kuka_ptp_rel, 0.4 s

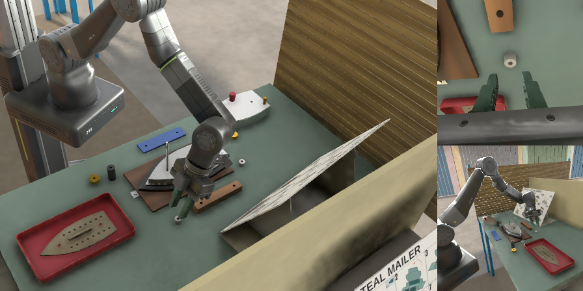R joints 10 54 70 -25 64 -63, 610 -242 55, -16 -35 -92, 91 -41 0, 32. Torso joints 460. Base. Camera 1009 -903 1036, -30 65 -70, 87 48 7

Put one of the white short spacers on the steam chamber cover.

PTP_REL {A1 -0.07, A2 0.45, A3 -0.13, A4 -0.62, A5 0.07, A6 0.59}
